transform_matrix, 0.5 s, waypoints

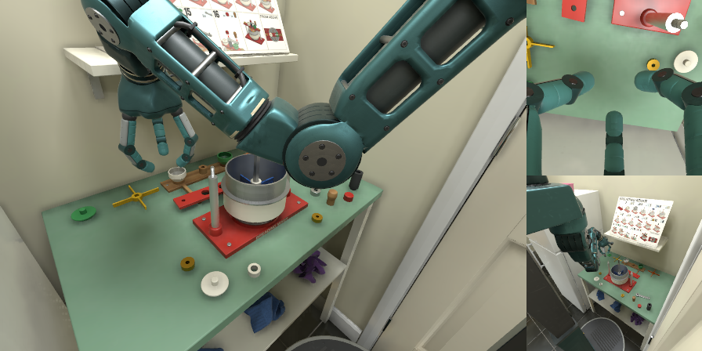R 429 278 1011, 6 -6 -100, -98 21 -7, 44, tips 0 -30 152, 27 15 152, -26 15 153. Base. Camera 1 360 1237, 68 -50 -53, -55 -83 6
matrix: -0.209 -0.976 0.055 0.429 -0.977 0.206 -0.056 0.278 0.044 -0.066 -0.997 1.011; gripper: 0.044; thumb: 0.000 -0.030 0.152; index: 0.027 0.015 0.152; middle: -0.026 0.015 0.153
base: 0.000 0.000 0.000

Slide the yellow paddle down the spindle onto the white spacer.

matrix: -0.209 -0.976 0.057 0.429 -0.977 0.206 -0.055 0.277 0.042 -0.067 -0.997 0.891; middle: -0.027 0.015 0.153
